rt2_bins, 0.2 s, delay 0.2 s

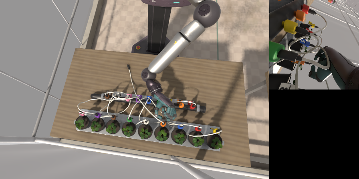R 762 90 143, 96 -7 -28, 13 97 20, 11, tips 18 29 106, 18 65 108, 7 44 74, -9 40 66, -22 40 60. Base. Camera 865 16 909, -30 -11 -95, -15 99 -7

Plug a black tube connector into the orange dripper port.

0 96 126 141 146 137 88 227 128 128 128 128 128 128 128 128 128 128 128 128 128 128 128 128 128 128
